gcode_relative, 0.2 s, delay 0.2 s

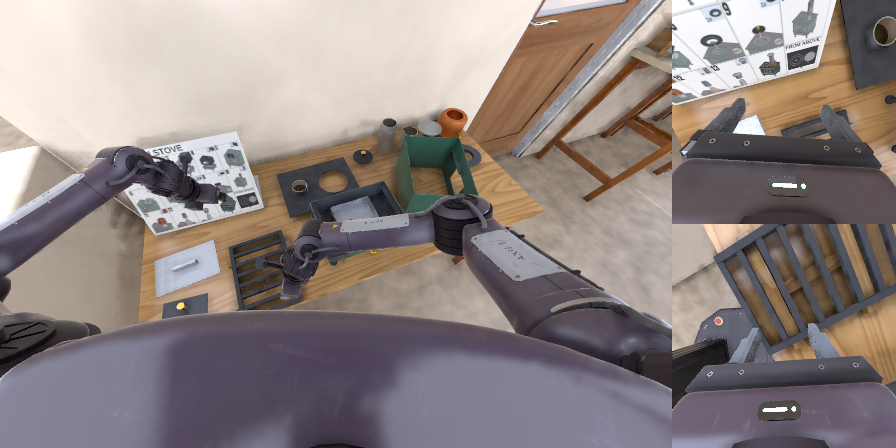R 300 167 81, 0 35 -94, 100 2 1, 68. L 525 419 183, 36 0 -93, 3 -100 0, 110. Base. Camera 116 7 776, 50 2 -86, 4 -100 0

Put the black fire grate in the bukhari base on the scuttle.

T1 G91 G1 X0.7 Y-0.2 Z-0.2
T2 G91 G1 X0.8 Y-0.3 Z-0.4
M100 (base) 38.8 -11.6 5.9
